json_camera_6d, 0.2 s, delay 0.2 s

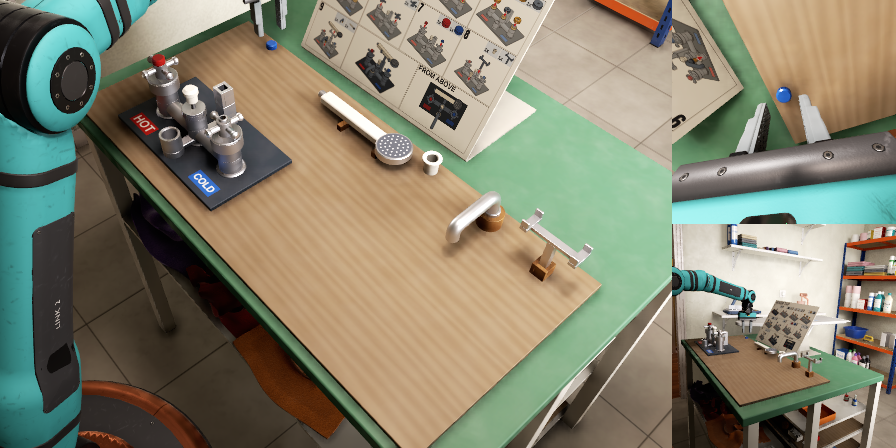R -123 -372 1241, -1 63 78, -85 40 -34, 36. Camera 790, 1 -63 -78
{"arm": {"position": [-0.123, -0.372, 1.241], "rotation": [0.526, 0.663, -0.533, -0.850, 0.404, -0.337], "gripper": 0.036}}

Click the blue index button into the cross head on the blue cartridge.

{"arm": {"position": [-0.124, -0.369, 1.244], "rotation": [0.526, 0.662, -0.533, -0.850, 0.403, -0.338], "gripper": 0.036}}
